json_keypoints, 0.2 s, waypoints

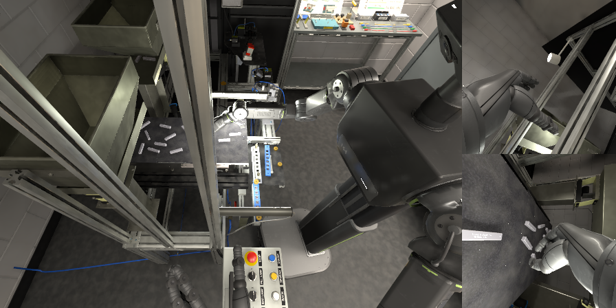R 496 -472 966, 40 -52 -76, 78 62 -1, 8, tips 13 24 104, 14 53 104, 5 37 62, -9 33 55, -18 33 50. L 548 193 1457, 15 -98 13, -88 -19 -43, 81, tips 13 10 103, 18 -89 104, 3 -89 105, -11 -90 102, -24 -88 86. Base. Camera 533 235 1793, -11 -55 -83, -99 17 2
{"right": {"points": [448.0, -409.7, 1056.6, 485.3, -480.4, 966.1, 507.0, -463.3, 965.9], "thumb": [13.1, 24.5, 103.5], "index": [13.7, 52.9, 104.1], "middle": [4.8, 36.6, 62.0], "ring": [-8.5, 33.5, 55.3], "little": [-18.0, 32.5, 50.0]}, "left": {"points": [530.4, 310.6, 1440.9, 503.7, 183.4, 1434.9, 592.2, 202.5, 1478.6], "thumb": [12.6, 10.3, 103.3], "index": [17.8, -89.0, 104.3], "middle": [3.3, -89.5, 105.3], "ring": [-10.6, -90.1, 102.1], "little": [-23.6, -87.9, 85.7]}, "base": [0.0, 0.0, 0.000]}

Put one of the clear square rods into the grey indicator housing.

{"right": {"points": [511.3, -427.9, 1045.2, 549.4, -501.0, 957.4, 565.9, -489.6, 957.3], "thumb": [14.2, 32.5, 101.5], "index": [14.7, 44.9, 102.1], "middle": [4.8, 36.6, 61.0], "ring": [-8.5, 34.4, 54.3], "little": [-18.0, 33.5, 49.0]}, "left": {"points": [530.5, 310.9, 1440.7, 503.7, 183.7, 1434.7, 592.2, 202.8, 1478.5]}, "base": [0.0, -0.1, 0.000]}
